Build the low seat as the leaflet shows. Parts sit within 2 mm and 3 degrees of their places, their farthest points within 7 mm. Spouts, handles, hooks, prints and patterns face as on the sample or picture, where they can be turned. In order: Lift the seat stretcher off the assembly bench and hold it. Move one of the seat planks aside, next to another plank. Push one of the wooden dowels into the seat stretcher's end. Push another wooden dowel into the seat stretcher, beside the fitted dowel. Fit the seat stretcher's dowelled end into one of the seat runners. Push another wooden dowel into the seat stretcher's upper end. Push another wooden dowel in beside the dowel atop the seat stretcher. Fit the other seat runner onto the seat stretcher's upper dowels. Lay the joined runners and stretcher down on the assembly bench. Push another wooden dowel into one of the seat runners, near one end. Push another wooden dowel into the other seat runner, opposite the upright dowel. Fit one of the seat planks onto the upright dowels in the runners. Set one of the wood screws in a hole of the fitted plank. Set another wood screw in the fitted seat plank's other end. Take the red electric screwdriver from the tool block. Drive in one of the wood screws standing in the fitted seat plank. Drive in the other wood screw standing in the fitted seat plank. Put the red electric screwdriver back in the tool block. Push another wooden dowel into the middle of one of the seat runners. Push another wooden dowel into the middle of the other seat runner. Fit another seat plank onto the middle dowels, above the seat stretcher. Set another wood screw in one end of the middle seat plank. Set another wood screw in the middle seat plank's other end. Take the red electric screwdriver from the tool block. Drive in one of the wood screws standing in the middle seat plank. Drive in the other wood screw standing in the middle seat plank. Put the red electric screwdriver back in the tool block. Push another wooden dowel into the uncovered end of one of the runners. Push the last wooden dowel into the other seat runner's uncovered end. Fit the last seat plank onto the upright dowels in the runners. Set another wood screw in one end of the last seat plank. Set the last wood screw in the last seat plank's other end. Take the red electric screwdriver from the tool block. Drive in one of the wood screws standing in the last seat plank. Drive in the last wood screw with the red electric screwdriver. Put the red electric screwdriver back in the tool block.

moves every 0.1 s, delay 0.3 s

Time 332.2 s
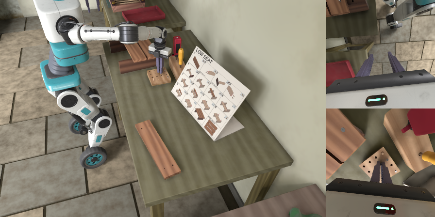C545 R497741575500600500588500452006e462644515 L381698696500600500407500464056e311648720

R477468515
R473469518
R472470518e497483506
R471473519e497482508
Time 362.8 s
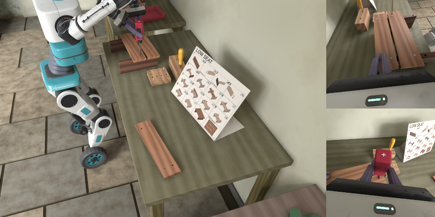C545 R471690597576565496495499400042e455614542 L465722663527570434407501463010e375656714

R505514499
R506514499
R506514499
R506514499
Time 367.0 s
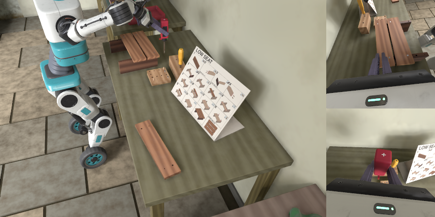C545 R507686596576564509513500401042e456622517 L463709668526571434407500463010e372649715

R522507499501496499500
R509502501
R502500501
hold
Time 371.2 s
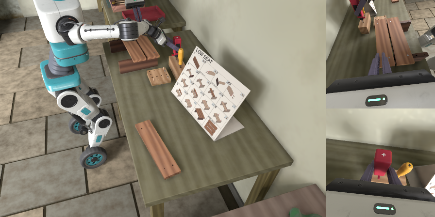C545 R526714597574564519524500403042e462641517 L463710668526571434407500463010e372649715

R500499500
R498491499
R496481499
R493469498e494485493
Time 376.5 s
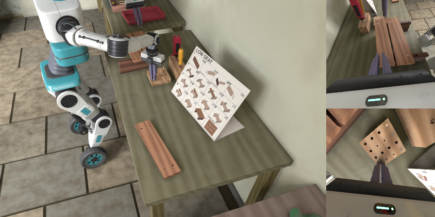C545 R487740556500600500588500453006e453648494 L463710668526571434407500463010e372649715

R481469527e507484515
R475472535e509481519
R473473538500500501500
R473474538
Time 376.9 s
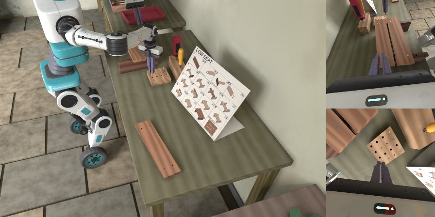C545 R484730560501600500588499453006e452645494 L463710668526571434407500463010e372649715

R473477540
R471482541
R470489542e509484539
R469495543e508485542
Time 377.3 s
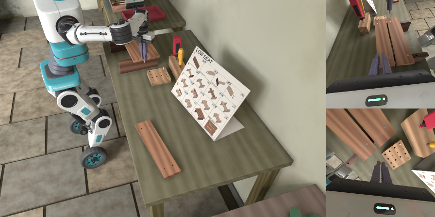C545 R472717578500600500588499453006e456637504 L463710668526571434407500463010e372649715

R469498544e507489545
R469499545e505493546
R469500544e501494548
R469500544
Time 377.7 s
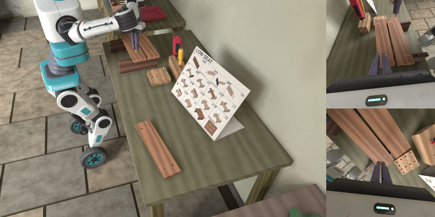C545 R458713597500600499588499453006e461630521 L463710668526571434407500463010e372649715

R469500544
R470501544
R470504544
R469507544
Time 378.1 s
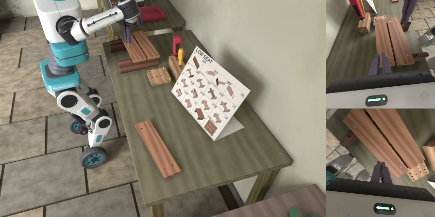C545 R444712616500600499588500453006e461627543 L463710668526571434407500463010e372649715

R469510543
R471510541
R479508531
R487505520
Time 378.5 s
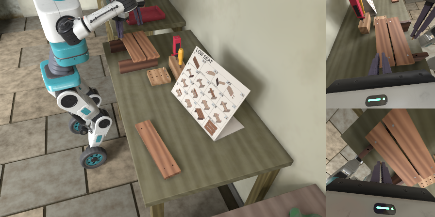C545 R431715636500600499588500453006e457628565 L463710668526571434407500463010e372649715

R494502509
hold
hold
hold
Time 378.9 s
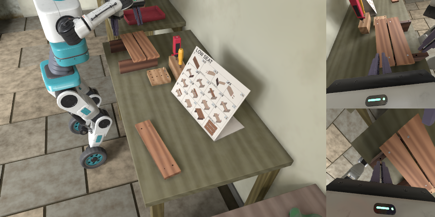C545 R422718648500600499588500453006e450632580 L463710668526571434407500463010e372649715

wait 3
R501500500
hold
hold
R500501499
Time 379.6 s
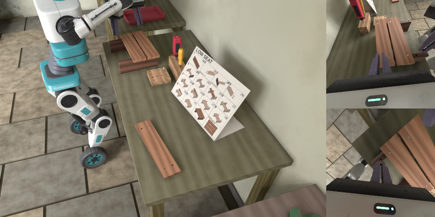C545 R422718648500600500588500453006e450632580 L463710668526571434407500463010e372649715

hold
R500501500
R501507503
R502514505e498505506
R502514504
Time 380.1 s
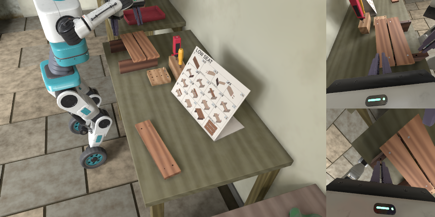C545 R422718648500600500588500453006e450632580 L463710668526571434407500463010e372649715

R501509502
R500506500
R500505500
R500504500
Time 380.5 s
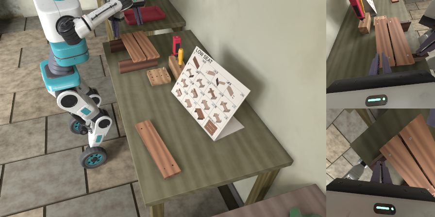C545 R423722649500600500588500453006e450634582 L463710668526571434407500463010e372649715

hold
hold
R500506499
R500510499
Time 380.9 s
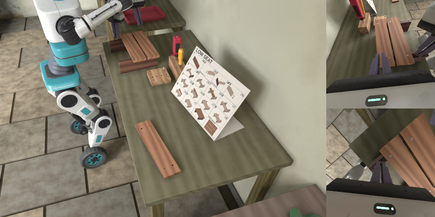C545 R423724649500600500588500453006e450635583 L463710668526571434407500463010e372649715

R500513499
R500515499
R500516499
R500516499
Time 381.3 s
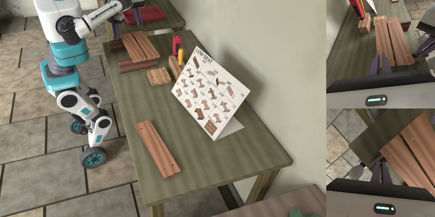C545 R423726649500600500588500453006e450635583 L463710668526571434407500463010e372649715

R500514499
hold
hold
R500507499
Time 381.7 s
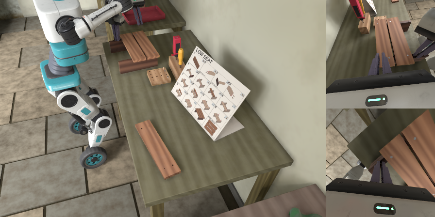C545 R423728649500600500588500453006e450637583 L463709667526571434407500463010e372649715

R500502499499500500510
R500501499
hold
hold
R500499500
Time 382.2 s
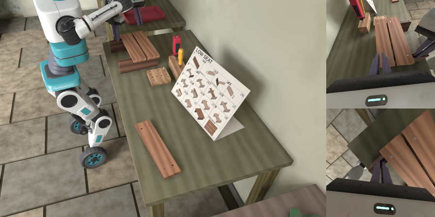C545 R423728649500600500588500453006e450637583 L463710668526571434407500463010e372649715

R500491500
R502482499
R511477491501500500500
R521477481
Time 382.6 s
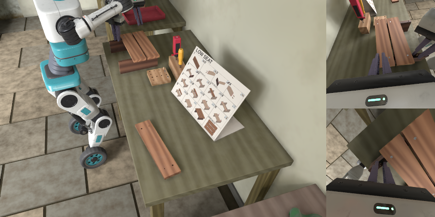C545 R423729649500600500588500453016e450637583 L463710668526571434407500463010e372649715

R529485475502500499500
R534495471502500499500
R536499468502500499500
R538500468502500499500
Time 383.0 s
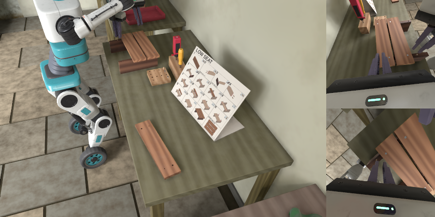C545 R428719645500600501588500453016e453632577 L463710668526571434407500463010e372649715

R538500468501500499500
R538500467501500499500e508499459
R538500467502500498500
R537500467
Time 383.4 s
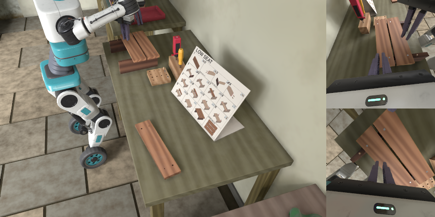C545 R443718632502600505588500453016e460631558 L463710668526571434407500463010e372649715

R537500468501500499500
R538500468502500499500
R538500467502500499500
R538500467502501498500
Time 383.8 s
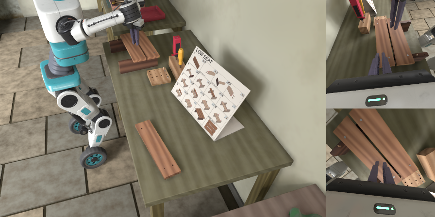C545 R458718619504600508588500453016e463631540 L463710668526571434407500463010e372649715

R537500469e495504470
R535501470501500499500e494503474
R536507470502500498500
R536516469
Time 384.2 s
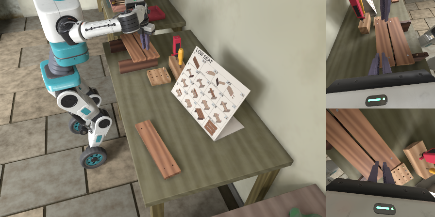C545 R477718603506599511588500453016e463635522 L463710668526571434407500463010e372649715

R531527473501500499500
R524532480501500499500
R516527486501500499500
R510517492
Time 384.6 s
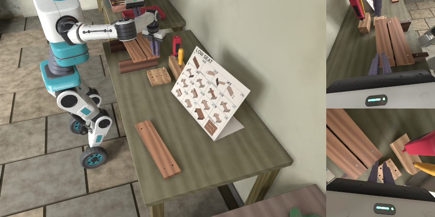C545 R493721589507599513588500453016e460639512 L463710668526571434407500463010e372649715

R505508496
hold
hold
hold
